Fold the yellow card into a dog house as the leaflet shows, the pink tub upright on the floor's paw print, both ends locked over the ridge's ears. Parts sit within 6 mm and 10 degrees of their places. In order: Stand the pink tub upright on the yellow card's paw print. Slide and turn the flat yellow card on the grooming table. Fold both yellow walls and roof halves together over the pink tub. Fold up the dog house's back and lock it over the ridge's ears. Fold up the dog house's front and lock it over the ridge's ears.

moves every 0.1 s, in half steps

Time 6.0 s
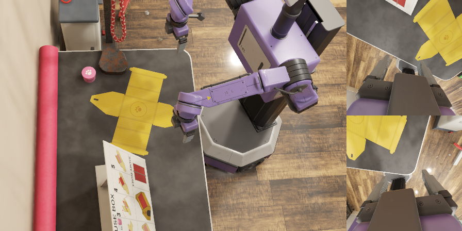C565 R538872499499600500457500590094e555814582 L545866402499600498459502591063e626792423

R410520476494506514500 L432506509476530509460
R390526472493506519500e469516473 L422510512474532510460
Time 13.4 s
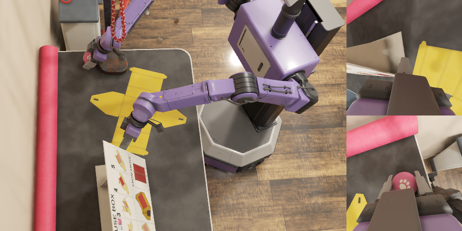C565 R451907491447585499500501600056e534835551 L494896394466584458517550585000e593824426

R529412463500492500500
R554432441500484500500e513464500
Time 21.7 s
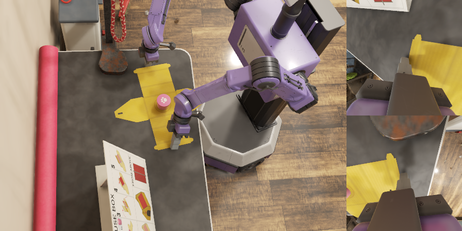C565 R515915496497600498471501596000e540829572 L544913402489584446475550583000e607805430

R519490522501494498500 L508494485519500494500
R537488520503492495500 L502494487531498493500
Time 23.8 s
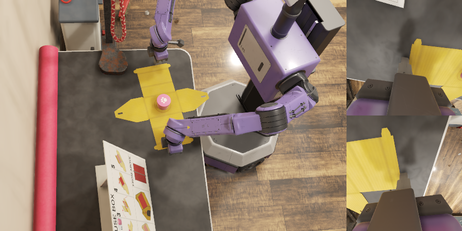C565 R526915499501600500466501594000e542829575 L542915400502600500479500598000e613816396

R501488498501500502500 L499488504499500504500
R499482498498500509500 L499482502498500509500
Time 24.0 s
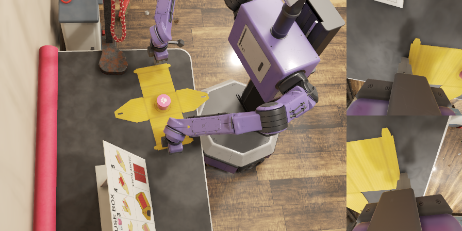C565 R525914498501600500466500594000e542828575 L542914400501600500479500598000e613816396

R501476496494500516500 L499478504496500516500
R503476495490500524500 L500474506497500524500
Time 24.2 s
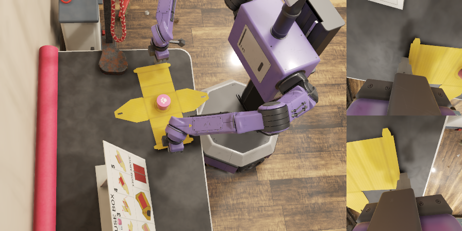C565 R525912498497600499466500594000e543827576 L542913400498600499479500598000e615814396

R502476493489500526500 L498474509494500531500e544466495
R504476491486500531500 L498476509493500533500
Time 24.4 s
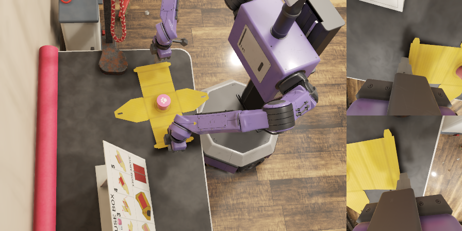C565 R526911498490599496466500594000e544826578 L542910401490599497479500598000e618811396

R503476489486500531500 L496480509493502533500
R502484491490500524500 L498486509497502524500
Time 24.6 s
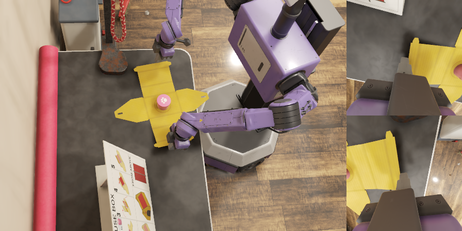C565 R526908497480598493466500594000e546825580 L541909401480598495479501598000e622808396

R502492493
R501498496 L499498504502500506500
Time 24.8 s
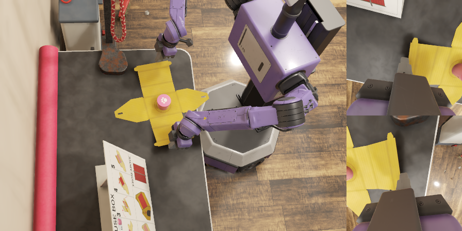C565 R526907497475597491466500594000e546824580 L541908401475597494479501598000e624806396

hold
hold
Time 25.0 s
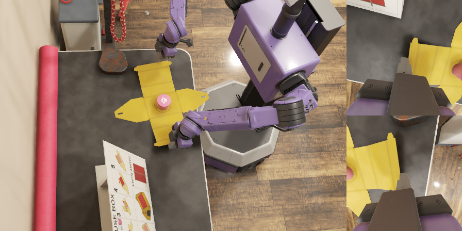C565 R526907497475596491466500594000e546824580 L541908401474596494479500598000e624806396

L499500504
R501494496490502501500e504516522 L498494507508498506500
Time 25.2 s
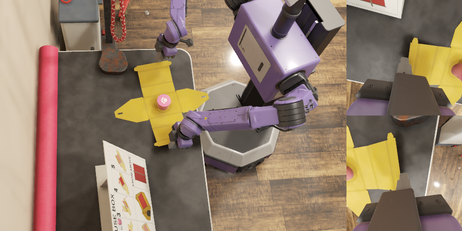C565 R526907497475596491466500594000e546824580 L541907402474596494479500598000e624806396

R502482491476506503500 L497480511519494515500
R504466484461510503500 L495464518531492522500
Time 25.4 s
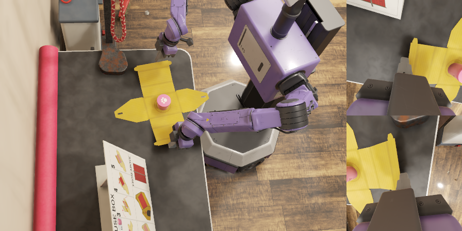C565 R526906496474595485468507595000e547826583 L541906402470595499477494597000e626806395

R508452477454512499500 L493452527540490522500
R511442466452510493500 L492442536543490519500
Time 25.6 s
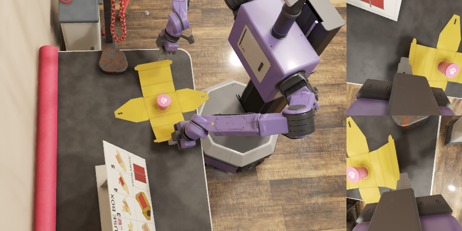C565 R527902494474593473472520594000e550830589 L541901404463593509475481595000e631807390

R512434457454506491500 L488436545546494516500
R515432446453502489500 L485432554546498514500
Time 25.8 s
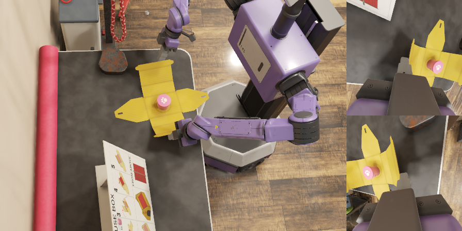C565 R528896491476589461474533591000e552833594 L540896409459589520474467591000e636810386

R518432434453500489500 L481432564548500513500
R521438423452500487500 L478438575548500513500
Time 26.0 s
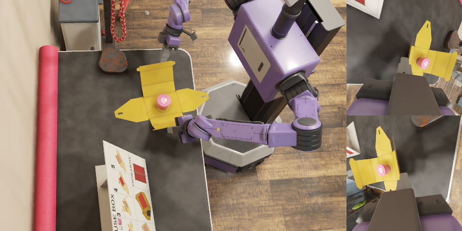C565 R529890485479583449476546585000e553834595 L538890414456584532475454585000e639813382

R524446416452500487500e489506491 L476448584548500513500
R524458410461500488500e479490471 L474460589546500514500e495548468
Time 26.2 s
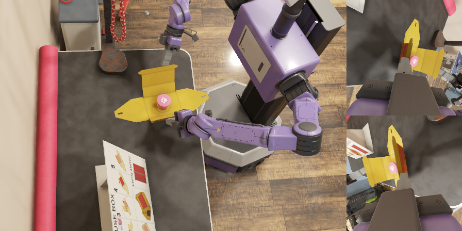C565 R531886478482577438478558578000e552834595 L536886421452577543477442578000e639816379

R525470407475500493500e469466442 L473474593546500514500
R526484409e466450425 L474486591548500513500
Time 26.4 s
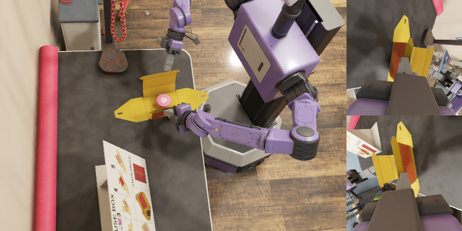C565 R533883470483573433479564574000e550832591 L533884429450569552480432570000e638820377

R525494416 L478498581548500513500
R520502434498500501540 L482504566539500512500
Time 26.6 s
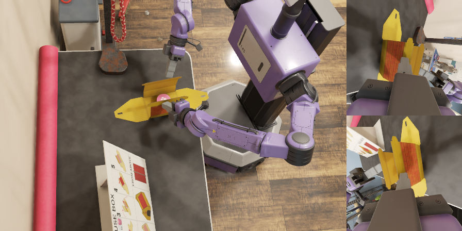C565 R535883463483572433479564574000e547827584 L532884436447559561482422560000e636826375

R516504454498498501540 L487506548525500507500
R509504472498498501540 L492506531516500506500
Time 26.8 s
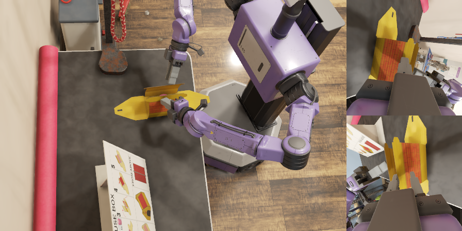C565 R537883459484572433479564574042e545824579 L530884440446553565484418554000e635830373

R504502486498500501538 L497504518514500506500
R503498489508500500500 L498504509519500507500
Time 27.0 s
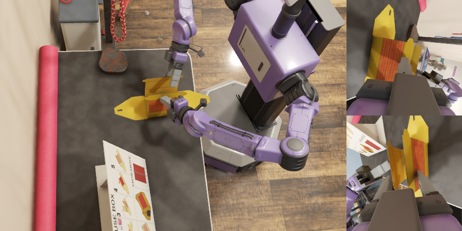C565 R537884458484572432479565573071e545824577 L530884442445550567485415551000e634833372

R504494484523498502500 L499502502521500506500
R504490478537496504500 L500502500523500506500
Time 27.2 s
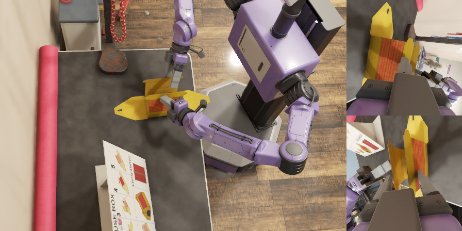C565 R537883457484576438478559578071e545821574 L530885442444544570487412545000e635837371

R507494475545494504500 L499502498523500506500
R508498477547494503500e504454401 L501502498521500506500
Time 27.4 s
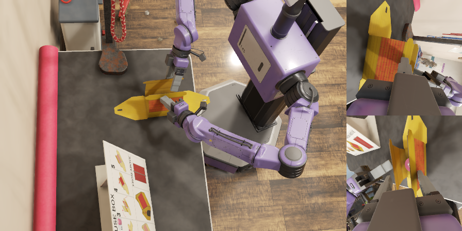C565 R538883454484584448476548585071e545816566 L530885442444539573489409539000e635842369

R508504479549494503500e506462398 L501500496518500505500
R507508481549496503500e508470400 L502500493
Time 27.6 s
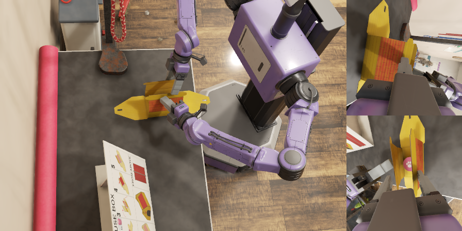C565 R538883453484590461474535590071e546813558 L530885441443534575490407535000e636846368

R506512486549496503500 L504498491507500502500
R505514488547498503500 L504496486
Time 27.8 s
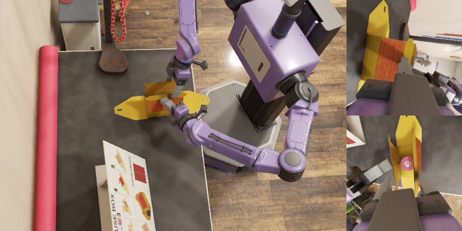C565 R539884451483595474473521594071e547811549 L530885440443532575490406533000e637848368

R502514493547498503500 L506496479498500501500
R501512496538498503460 L509498466493500498500
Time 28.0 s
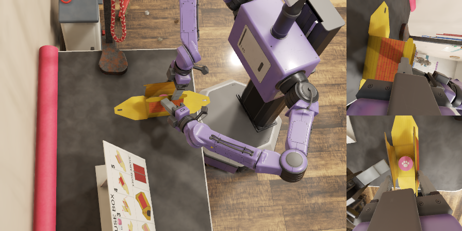C565 R539885451483598487473508596071e549809541 L531884439443533575490406534000e638848367

R501506498526500503460 L511500453489500497500
R500502500511500501460 L504510441486498494500
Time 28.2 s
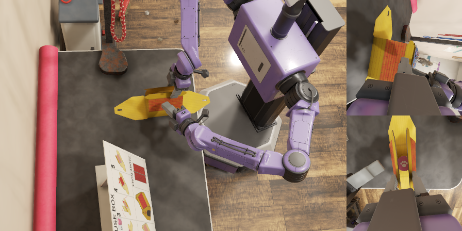C565 R539886450482598494473501596031e550808535 L532885434443536574489408537000e640847367

R500500500502500501490 L489526434485496490500
R499500502500500500495 L468544439487494485500
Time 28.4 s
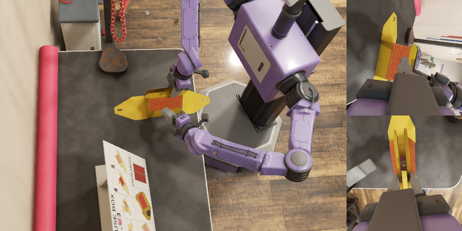C565 R539886450482598494472500596033e551808534 L531887429443541572486410540000e641845367

L446556451491492482500
R498500501500500500497 L435564463492490479500
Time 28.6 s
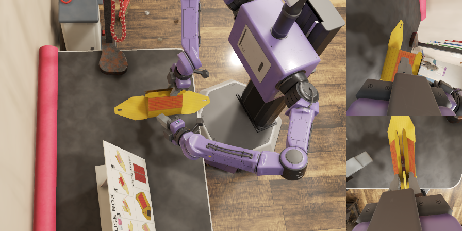C565 R539886451482598495473500596023e551808534 L526892424444546569480412542000e637845368

L427566471494488481500
R500500500 L428564475494488481500
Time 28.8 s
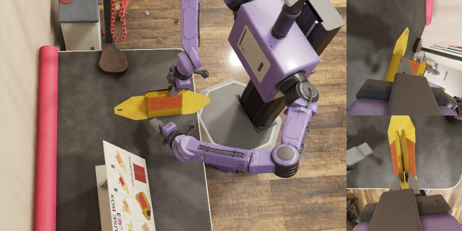C565 R539886451482598494472500596023e551808534 L520897422445550567474414543000e631845370

L431562476495488483500
L438554479496490485500
